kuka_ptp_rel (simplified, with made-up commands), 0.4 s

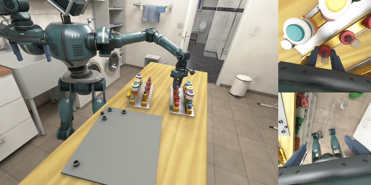R joints 122 28 -88 108 -58 97 -97, 347 -63 1151, 0 0 -100, 0 -100 0, 110. L joints 68 114 -86 83 -79 75 -8, 184 692 923, 0 0 -100, 42 -91 0, 33. Torso joints 388. Base. Camera 1007 332 1383, -84 11 -52, 9 99 6

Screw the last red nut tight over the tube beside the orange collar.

R: PTP_REL {A1 -0.03, A2 0.01, A3 -0.03, A4 0.07, A5 -0.04, A6 -0.05, A7 0.02}
L: PTP_REL {A1 2.59, A2 -0.22, A3 -1.23, A4 -0.29, A5 -1.17, A6 1.18, A7 -45.50}
L: GRIP(1.2)
